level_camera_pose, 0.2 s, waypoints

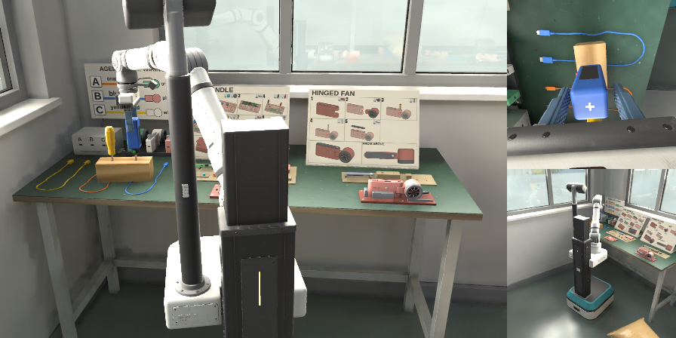R -430 482 1613, 0 100 0, 2 0 -100, 60. Base. Camera 682, 0 37 93, 100 1 0
R392621653500600500502500400060 B500500500

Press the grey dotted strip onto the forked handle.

R394610653500600500502500400060
